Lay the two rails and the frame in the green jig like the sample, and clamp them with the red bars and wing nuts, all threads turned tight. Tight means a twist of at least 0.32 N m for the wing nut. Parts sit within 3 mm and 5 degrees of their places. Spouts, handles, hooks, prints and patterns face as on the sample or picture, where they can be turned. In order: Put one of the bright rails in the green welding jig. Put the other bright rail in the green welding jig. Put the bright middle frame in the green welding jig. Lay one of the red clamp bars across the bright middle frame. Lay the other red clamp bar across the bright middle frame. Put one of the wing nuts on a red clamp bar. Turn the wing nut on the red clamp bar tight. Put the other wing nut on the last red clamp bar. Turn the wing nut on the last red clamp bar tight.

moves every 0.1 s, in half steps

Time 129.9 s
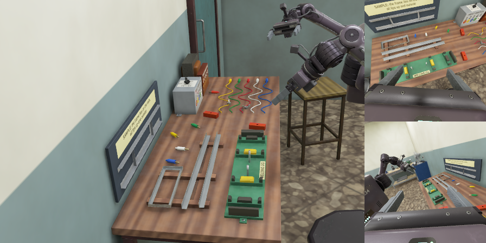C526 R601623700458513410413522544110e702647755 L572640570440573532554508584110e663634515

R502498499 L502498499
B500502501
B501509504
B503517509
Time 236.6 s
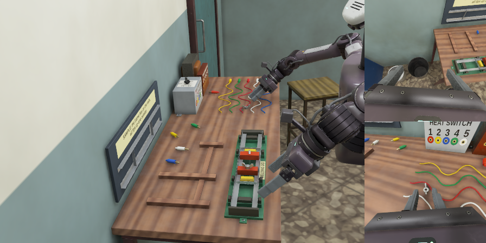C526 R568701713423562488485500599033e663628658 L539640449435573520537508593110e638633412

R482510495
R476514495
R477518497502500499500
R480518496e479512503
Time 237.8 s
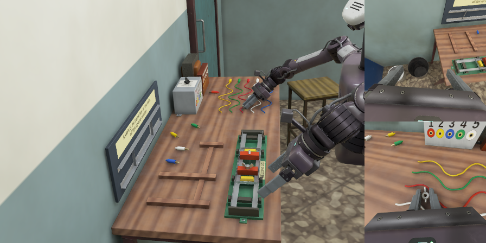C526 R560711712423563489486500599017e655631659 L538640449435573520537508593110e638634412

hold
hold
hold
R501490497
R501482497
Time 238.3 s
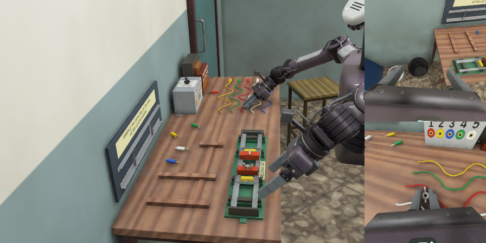C526 R560710712423563489486500599016e655631659 L538640449435573520537508593110e638634412

R501470497
R503458497
R501448493500498500500
R501444487500496500500
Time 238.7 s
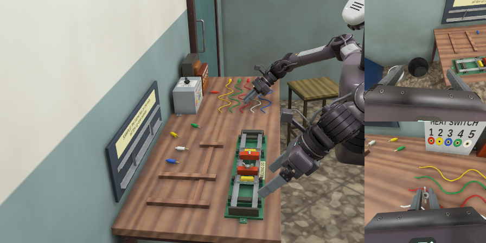C526 R561702712423563489485500599016e659629659 L538640449435573520537508593110e638634412

R497448469500492500500
R494456448500486500500
R490464424500478500500
R489472402500472500500
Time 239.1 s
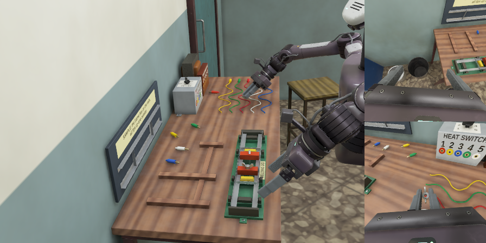C526 R559692701425563481475500597016e663627658 L538640449435573520537508593110e638634412

R487478388500468500500
R486482377500466500500
R486484372498464501500
R487484374498464501500
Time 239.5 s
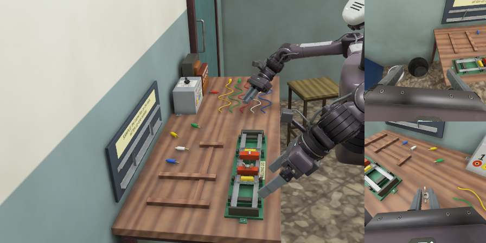C526 R556688675432563463452499587016e666628657 L538640449435573520537508593110e638633412

R487486374500464500500
R487488374500464500500
R487490374499464498500
R490494375499464498500e466486507
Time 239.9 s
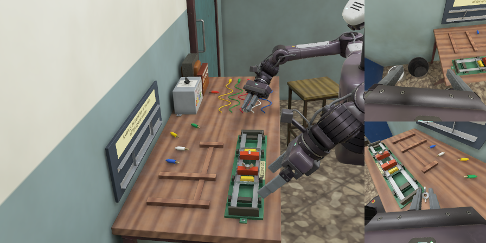C526 R553686647445563445430500571016e663627658 L538640449435573520537508593110e638633412

R489496378498464501500e459482506
R489496378498466501500e455482507
R491500377500466500500
R491502377500464500500
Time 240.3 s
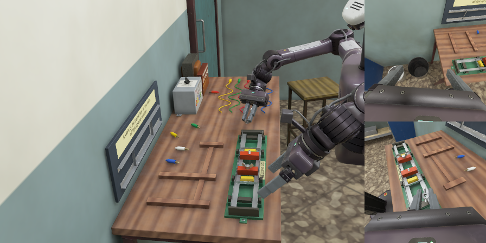C526 R550686619462563432413500549016e653623659 L538640449435573520537508593110e638633412

R490502380500466500500
R491502383500466500500
R492504394499468503500
R494508408498474501500e430488490
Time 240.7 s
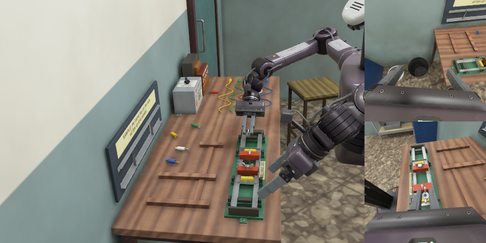C526 R548687596479563425404500527016e636621659 L538640449435573520537508593110e638633412

R497510431500482500500
R497512455501486502500
R500516476500492500500
R500518491
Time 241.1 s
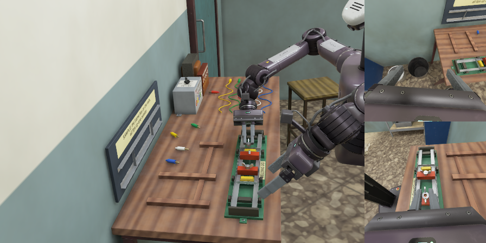C526 R547690582490563423401500514016e626620656 L538640449435573520537508593110e638634412

R502514499
R503508501
R503502501
hold
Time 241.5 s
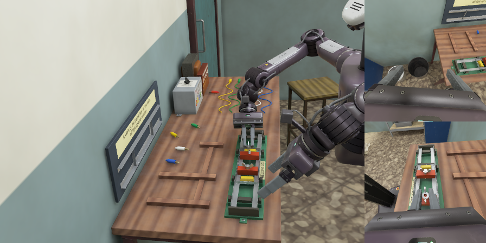C526 R547693582490563423401500514016e625620656 L538640449435573520537508593110e638634412

hold
hold
R503500501
R503500503
hold
R503500501
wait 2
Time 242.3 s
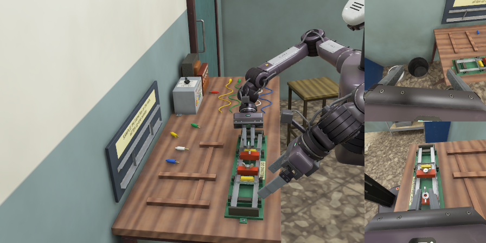C526 R547693582490563423401500514016e626620656 L538640449435573520537508593110e638634412

hold
R502502499
R504506500
R504508500498498501500
R504508500
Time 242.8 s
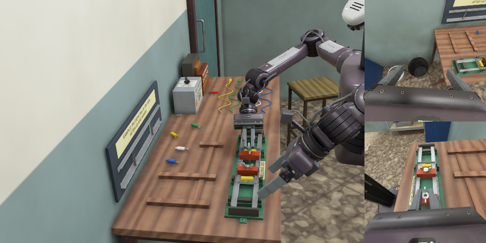C526 R547694582490563423401500513016e625621656 L538640449435573520537508593110e638634412

R504508498
R502508499
R502508499
R502508499
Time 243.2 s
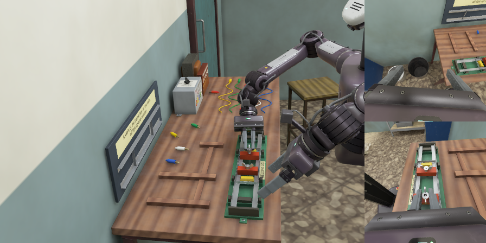C526 R547696582490563423401500513016e625622656 L538640449435573520537508593110e638634412

R503506501
R502506499
R502506499
R502500499
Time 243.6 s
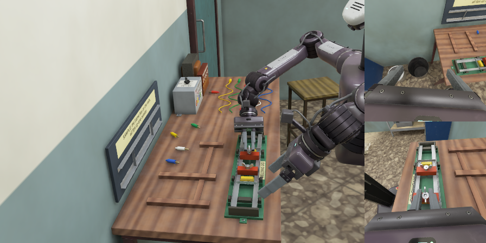C526 R547697582490562423401500513016e624622656 L539640449435573520537508593110e638634412

hold
hold
hold
hold
hold
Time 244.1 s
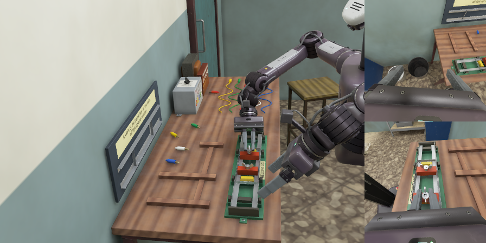C526 R547697582490562423401500513016e625622656 L538640449435573520537508593110e638634412

R502500499501504502500
R499500498501522502500
R497500499500544500500
R498500501500558500500
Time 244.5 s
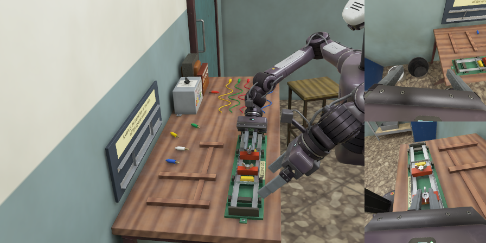C526 R547697582472563427407500535016e632624658 L539640449435573520537508593110e638634412

R498498501500558500524
R498498501500536500500
hold
R502498499
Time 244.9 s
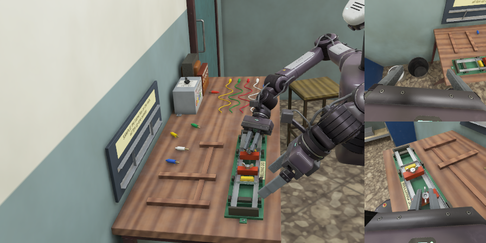C526 R547697583457563435417500555018e641627659 L538640449435573520537508593110e638633412

hold
hold
hold
hold
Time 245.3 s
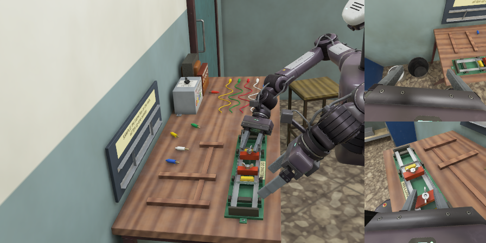C526 R547697583457563435416500555040e641627659 L538640449435573520537508593110e638634412

R502500499504500498500
R502504499520500486500
R503506501539500474500
R503506501548500470500e403442476
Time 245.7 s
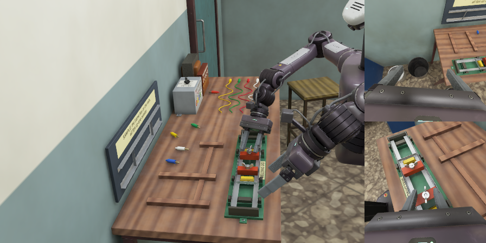C526 R547698583467579449416500555040e633623658 L538640449435573520537508593110e638634412

R502502504550500469500
R504500505550500469500
R507500506549500467500
R507500506549500467500
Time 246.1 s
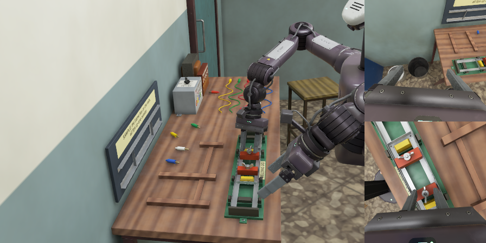C526 R547699584486596478416500555040e610610648 L538640449435573520537508593110e638634412

R504498505546500470500
R503496503529500482500
hold
hold
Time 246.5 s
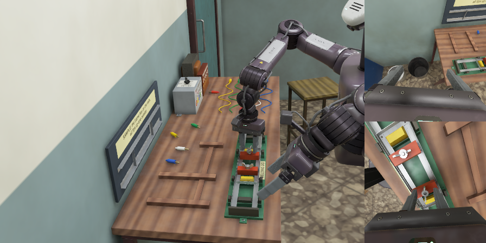C526 R547698584500600500416499555040e596604635 L538641448435573520537508593110e638634412

hold
hold
hold
R501502497
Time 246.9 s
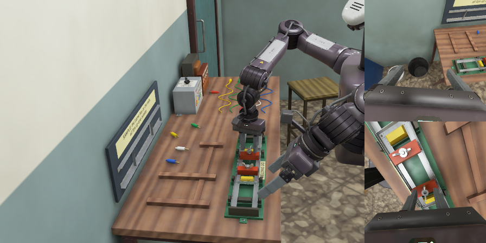C526 R547698584499600500416500555040e596604635 L538640449435573520537508593110e638634412

hold
R503500501
hold
hold
hold
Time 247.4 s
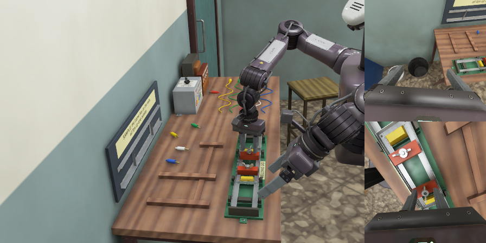C526 R547699584499600500416500555040e596604635 L538640449435573520537508593110e638634412

R481498493500504500500
R461498491500508500500
R458498499500510500500
R468498512500510500500
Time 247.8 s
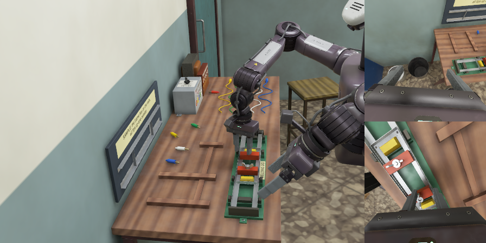C526 R541698583500600500419500559041e592605631 L538640449435573520537508593110e638634412

R482498528500510500500
R497498541501512502500
R515500544499512503500
R530500537498510501500e530494528
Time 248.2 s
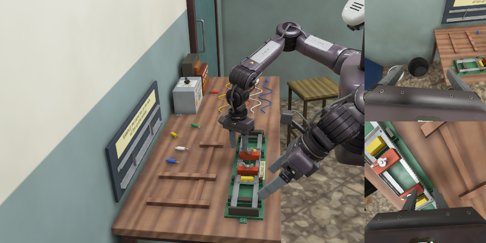C526 R539698590499600500425500566040e595605634 L538640449435573520537508593110e638634412

R539500524500510500500e526496523
R543498507502508499500e520500520
R538500487502508499500e508500507
R528500470500510500500
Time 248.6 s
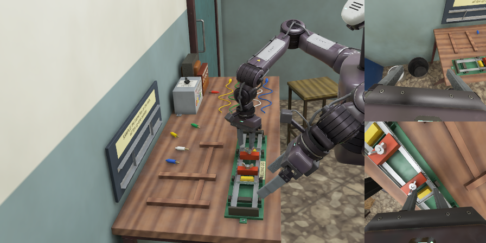C526 R546699593500600500429500571040e599605638 L538640449435574520537508593110e638634412

R505498463499510498500
R485498461497508499500
R468498468498510501500
R463500482500510500500
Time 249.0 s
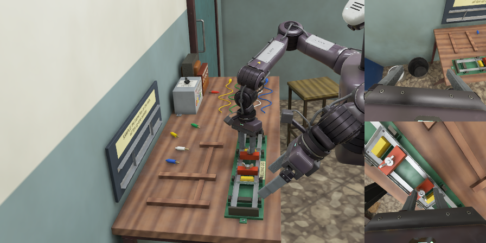C526 R546699586500600500435500576040e595605634 L538640449435573520537508593110e638634412

R466500502498510501500
R477500521499510503500
R492498536501510502500
R508498542500510500500
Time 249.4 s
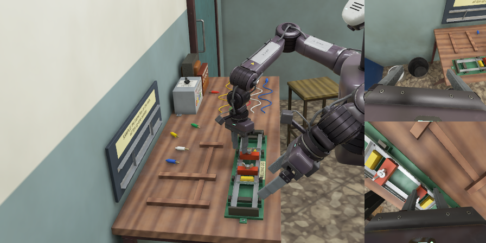C526 R539699588500600500442500581041e593606633 L538640449435573520537508593110e638634412

R525500537500510500500
R541500528500510500500e530486524
R547498512500510500500e526476514
R545498493500510500500e517486508
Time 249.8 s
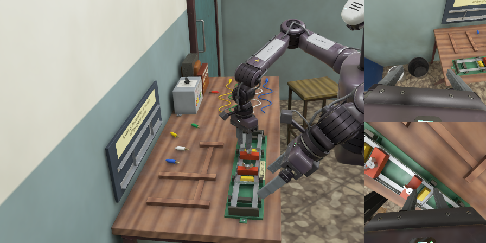C526 R545699594499600500449500586040e600604639 L538640449435574520537508593110e638634412

R534500474499510498500
R514498463500510500500
R492500464499508498500
R473500468500508500500
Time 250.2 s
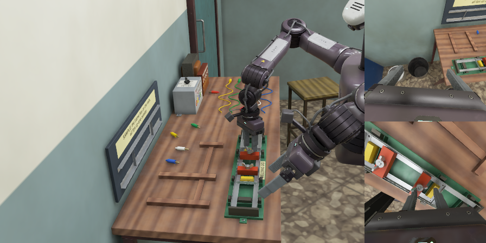C526 R549699589499600500455500589040e598604637 L539640449435573520537508593110e638634412

R463500482500510500500
R462500498498510501500
R471500518498510501500
R485498531500510500500
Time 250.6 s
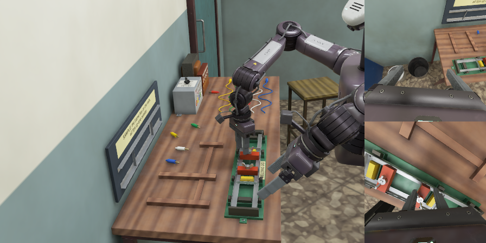C526 R541699587500600500462500593041e594605633 L538640448435574520537508593110e638634412

R505498535501510502500
R521498537501512502500
R537500529500512500500
R551500516500510500500
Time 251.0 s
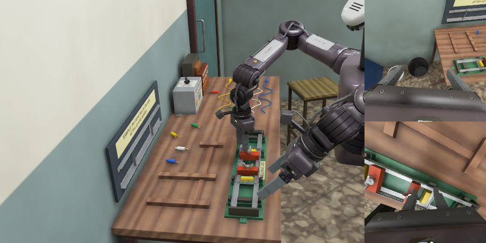C526 R544699594500600500471500596040e599605638 L538640449435574520537508593110e638634412

R547498496500508500500
R537498479500508500500
R519500465499508498500
R499500463499510498500e478494479
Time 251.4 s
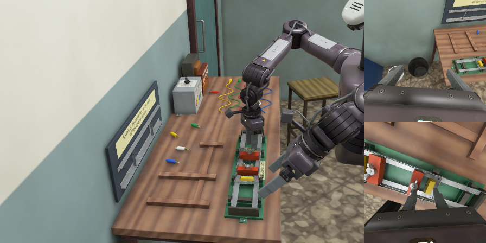C526 R551699591499600500478500597040e601606640 L539640449435573520537508593110e638634412

R482500469499510498500e471498474
R464498479500510500500e471502474
R461500496498510501500e478504479
R464498512498510501500
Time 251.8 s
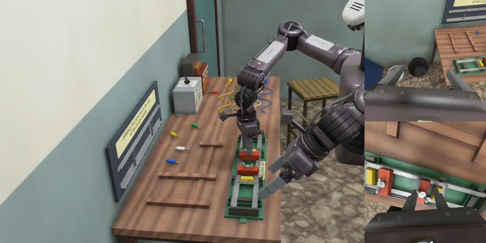C526 R545699586500600500485500599040e595606635 L538640449435573520537508593110e638634412

R479498527501510502500
R498500534501510502500
R516500535500510500500
R533500529500510500500
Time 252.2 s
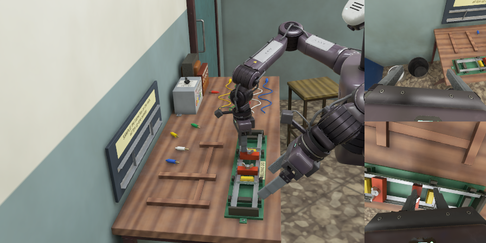C526 R543699592500600500493500600041e597606637 L538640449435573520537508593110e638634412

R545500517500510500500
R555500499500510500500
R543498483500510500500e510486502
R528500470499508498500e493478485
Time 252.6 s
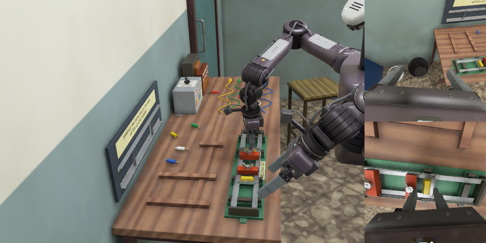C526 R552699593499600500502500600040e602605641 L538640449435573520537508593110e638634412

R507500462499508498500e479488477
R487500466500510500500e473496475
R470500478500510500500e471502476
R463498490500510500500
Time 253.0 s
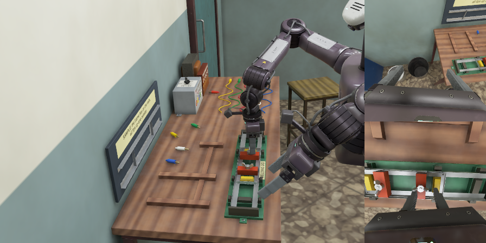C526 R550700587500600500509500600040e597604636 L538640449435573520537508593110e638634412

R480500489
R500500485499502503480
R508502490
R505504498
